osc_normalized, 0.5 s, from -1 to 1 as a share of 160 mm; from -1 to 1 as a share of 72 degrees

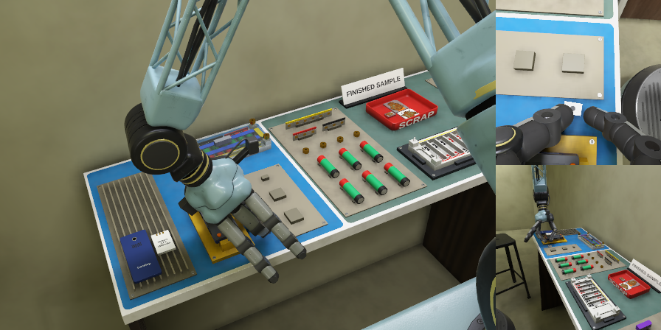R 565 57 42, 0 -53 -85, -100 0 0, 10, tips 0 -18 176, 30 124 157, 0 16 178, -30 124 158. Base. Camera -24 287 670, 73 -28 -62, -40 -91 -7

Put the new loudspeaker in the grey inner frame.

[-0.006, -0.071, -0.002, 0.273, -0.001, 0.000, 0.86, 0.000, 0.000, 0.000, 0.000, 0.000, 0.000, 0.000, 0.000, 0.000, 0.000, 0.000, 0.000, 0.000, 0.000, 0.000]
